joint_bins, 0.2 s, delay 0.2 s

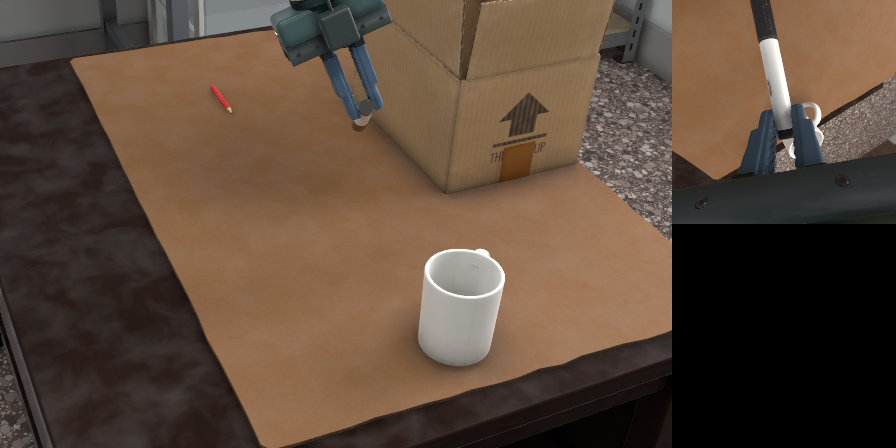R joints 8 77 65 14 17 -95, 638 -158 200, 31 -28 -91, 93 -12 35, 15. Camera 177 -998 730, 38 72 -59, 90 -43 5

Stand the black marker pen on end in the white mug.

134 128 125 135 119 96 1
